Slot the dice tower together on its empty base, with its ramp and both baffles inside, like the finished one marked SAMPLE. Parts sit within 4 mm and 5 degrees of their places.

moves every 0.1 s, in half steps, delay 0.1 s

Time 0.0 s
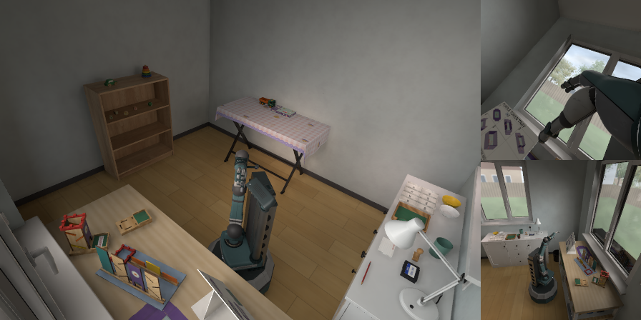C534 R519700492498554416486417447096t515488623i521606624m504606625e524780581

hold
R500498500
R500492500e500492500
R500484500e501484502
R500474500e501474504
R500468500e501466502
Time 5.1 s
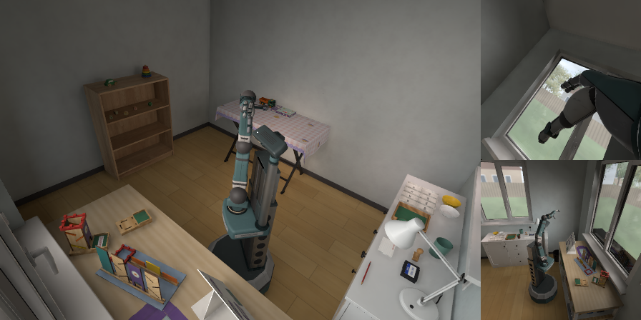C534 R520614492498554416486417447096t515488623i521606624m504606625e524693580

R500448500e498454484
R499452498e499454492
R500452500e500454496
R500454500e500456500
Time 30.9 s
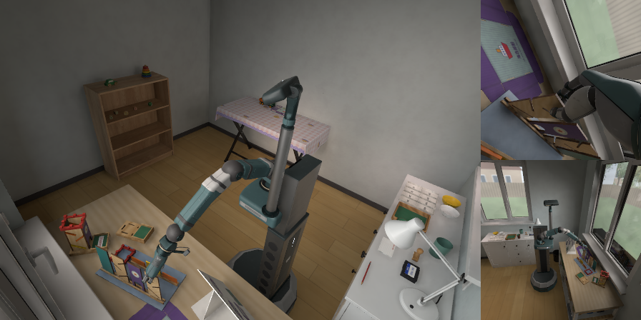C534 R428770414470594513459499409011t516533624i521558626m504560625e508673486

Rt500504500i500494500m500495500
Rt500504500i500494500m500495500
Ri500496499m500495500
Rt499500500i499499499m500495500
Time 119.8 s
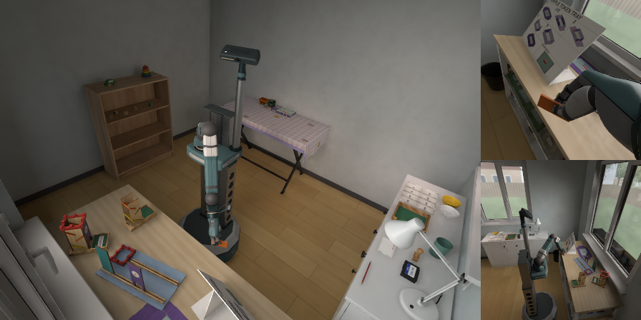C534 R510785485530595497485502401000t515538624i520552625m505554625e483663564

B431496569
B434496567
B438496561
Rm500497499 B445497554
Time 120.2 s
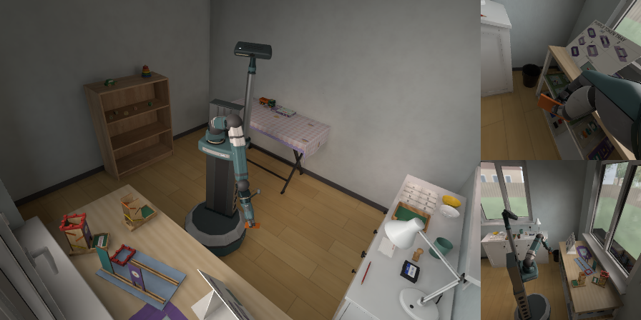C534 R549785515530595502502501400000t515538624i520552625m505554625e505663585

B453497546
R497500499 B464498535
B474499524
B486499512
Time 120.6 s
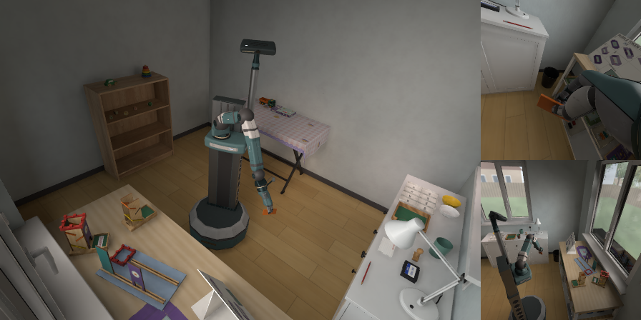C534 R574785543530595506515501401000t515538624i520553625m504554625e525663611

R497502497 B497499507
B507499510
B516500521
R503500501 B524500534
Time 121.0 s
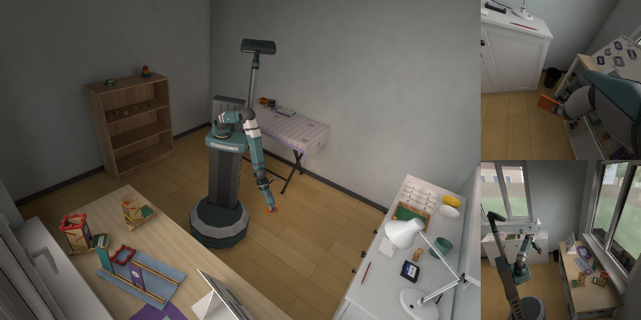C534 R577785544530595507518501402000t514538624i520553625m504554625e526663610

B531501544
R502500499 B537501553
B543502561
B549503568
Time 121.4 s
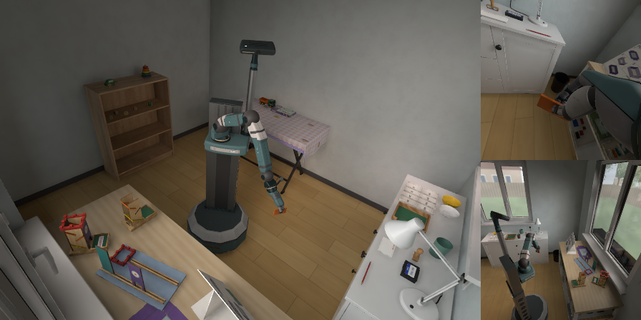C534 R594785542529595511531501405000t514538624i520553625m504554625e534663601

B555504575
R500500500 B559504580
B562505583
R501500502 B564505586
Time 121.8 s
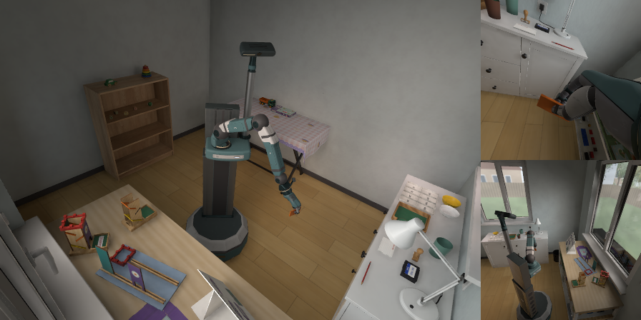C534 R619785545526595517551501414000t514538624i520553625m504554625e549663589

B565506586
B564506585
B563506583
R501500502 B561505579
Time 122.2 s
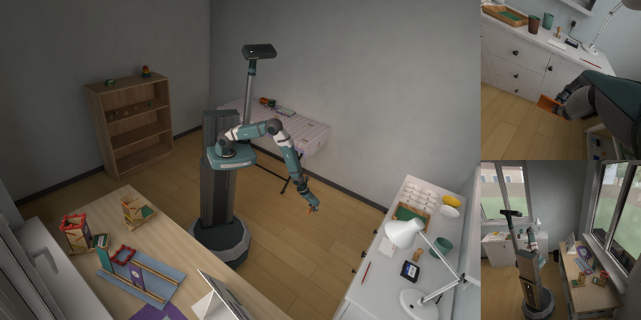C534 R648785555521595523571502429000t514538624i520553625m504554625e568663580

B558505574
R500500500 B554504570
B550504563
B544503555
